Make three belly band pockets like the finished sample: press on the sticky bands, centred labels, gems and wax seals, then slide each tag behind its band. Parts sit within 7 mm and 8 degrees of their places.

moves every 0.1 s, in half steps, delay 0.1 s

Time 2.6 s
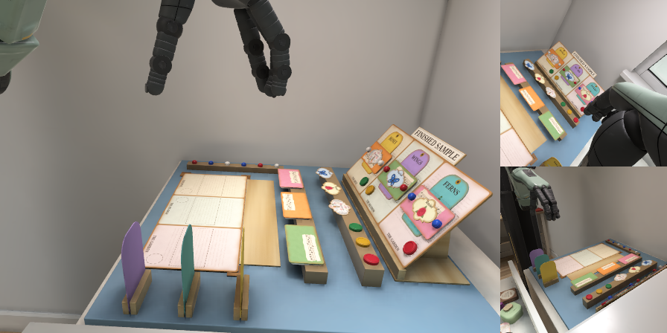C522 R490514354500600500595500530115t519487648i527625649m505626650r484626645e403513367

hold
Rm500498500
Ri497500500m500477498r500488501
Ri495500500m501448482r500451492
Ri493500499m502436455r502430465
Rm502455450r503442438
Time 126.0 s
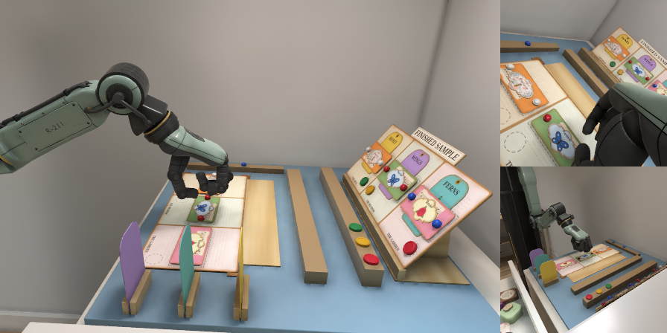C522 R480579405503600501595496532007t522538628i524575631m508552588r487549578e370554386

R500494599m500500501r500500501
R498498600503496501500
R498500600503494501500
R500500599
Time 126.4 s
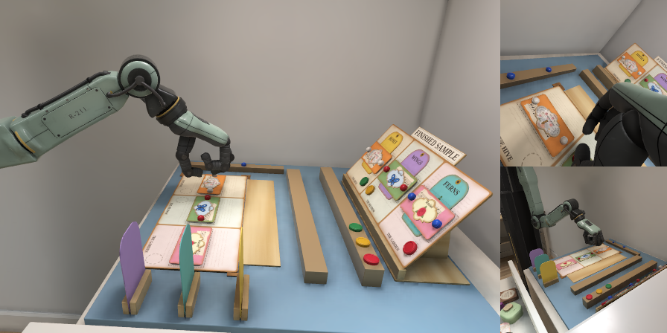C522 R479577427503600501594497535007t522538628i524575631m508552589r487549579e374553389

R498500600502496499500
R497498598502494499500
R498502596
R498506591502496499500
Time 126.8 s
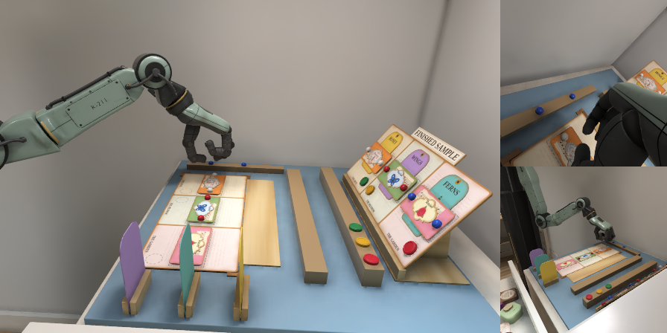C522 R479577449503600501592497538007t522538628i524575631m508552589r487549579e380552394

R499510578
R499512560
R500508533
hold
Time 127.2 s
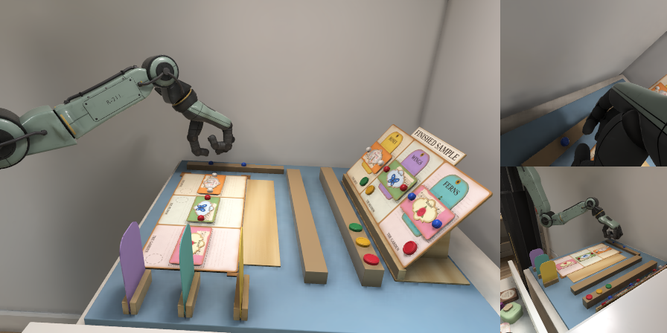C522 R479580465503600501592497539007t522538628i524575631m508552589r487549579e384550401

R500500500
R500498500500500500500
R500500500
R498504501
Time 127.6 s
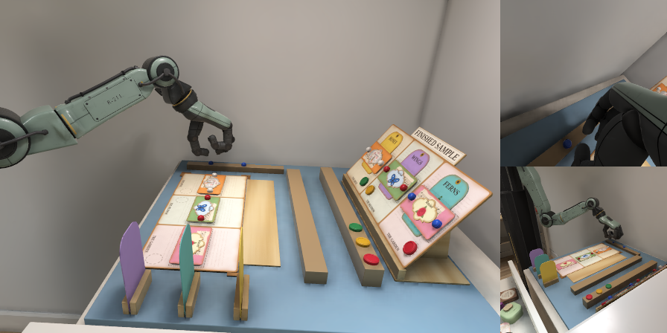C522 R479580466503600501592497539007t522538628i524575631m508552589r487549579e384550401

R495522509
R492538517
R494534511
R498522505
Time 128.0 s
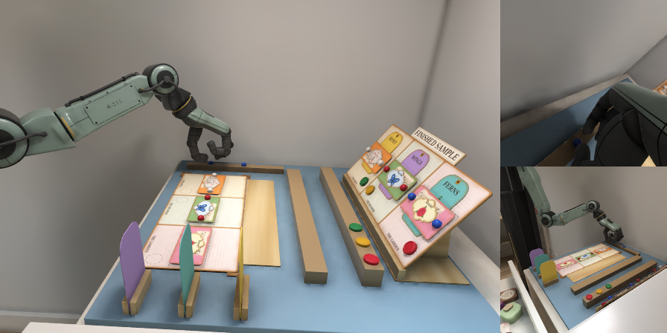C522 R477586468503600501592497539007t522538628i524575631m508552589r487549579e383551401

R498512501
hold
hold
hold
Rt500503500i500497500
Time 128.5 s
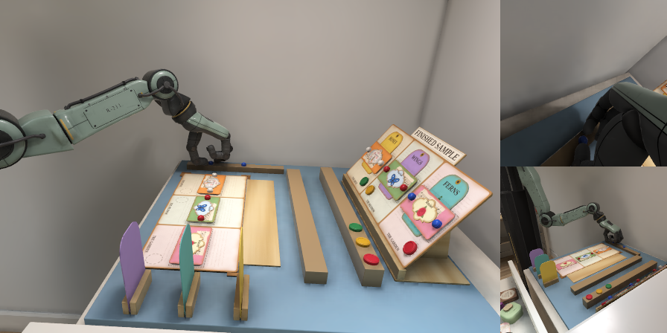C522 R477587468503600501592497539007t522538628i524575631m508552589r487549579e383551401

Rt500504500i500495500
hold
Rt500503500i500495500
Ri500499500
Rt500502500
